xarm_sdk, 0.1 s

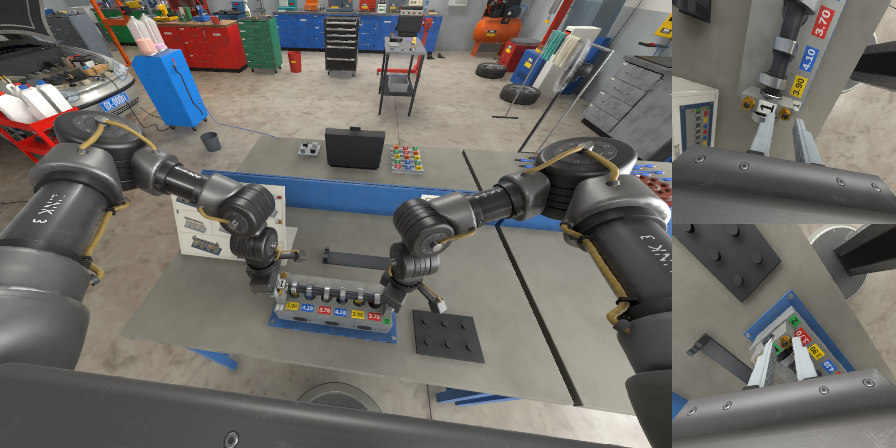R 381 -115 158, 0 0 -100, -87 49 0, 24. L 387 205 159, 0 0 -100, -100 -7 0, 26. Base. Camera 129 9 738, 66 7 -75, 11 -99 0
right.set_servo_cartesian([380.8, -115.5, 157.6, 179.8, -0.1, -119.6])
right.set_gripper_position(188)
left.set_servo_cartesian([386.7, 205.1, 158.5, 179.8, 0.2, -86.2])
left.set_gripper_position(204)
base.move(0.0, 0.0, 0.0)

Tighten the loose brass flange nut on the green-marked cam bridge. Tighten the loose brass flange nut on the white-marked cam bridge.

right.set_servo_cartesian([378.1, -143.9, 190.4, 179.7, -0.1, -119.6])
right.set_gripper_position(497)
left.set_servo_cartesian([388.0, 232.5, 191.3, 179.8, 0.2, -86.0])
left.set_gripper_position(513)
base.move(-0.1, 0.0, 0.0)
